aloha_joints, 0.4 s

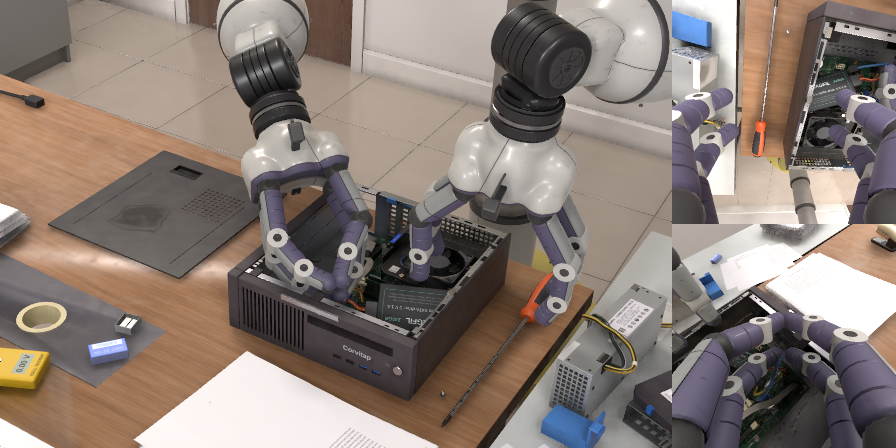R joints 73 -5 -73 39 90 -34 68, 1026 252 100, 44 72 -54, 80 -59 -12, 0, tips 29 -9 235, 29 10 236, -29 13 236, -29 -13 237. L joints 81 31 -68 53 -101 99 -56, 912 428 128, -3 -10 -99, 24 -97 9, 146, tips 30 86 235, 29 -86 234, -29 -86 235, -29 86 234. Torso joints 590. Camera 1924 924 930, -67 -50 -55, -61 79 2
[1.412, 0.536, -1.182, 0.932, -1.762, 1.726, -0.971, 0.72, 0.030, 0.086, 0.235, 0.029, -0.086, 0.234, -0.029, -0.086, 0.235, -0.029, 0.086, 0.234, 1.267, -0.082, -1.273, 0.687, 1.570, -0.593, 1.193, 0.00, 0.029, -0.009, 0.235, 0.029, 0.010, 0.236, -0.029, 0.013, 0.236, -0.029, -0.013, 0.237, 0.590]

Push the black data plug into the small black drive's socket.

[1.412, 0.535, -1.182, 0.931, -1.762, 1.726, -0.971, 0.72, 0.030, 0.086, 0.235, 0.029, -0.086, 0.235, -0.029, -0.086, 0.235, -0.029, 0.086, 0.235, 1.255, -0.091, -1.225, 0.654, 1.625, -0.618, 1.093, 0.00, 0.029, 0.008, 0.227, 0.029, -0.016, 0.223, -0.029, -0.015, 0.224, -0.029, 0.016, 0.223, 0.590]
